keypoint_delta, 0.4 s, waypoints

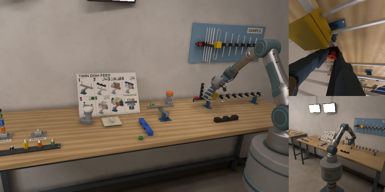R 510 531 1597, -56 81 16, -26 2 -97, 25. Base. Camera 631, 2 33 94, 100 -5 0

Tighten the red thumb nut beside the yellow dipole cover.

R484499479538500544498499538 B500500500
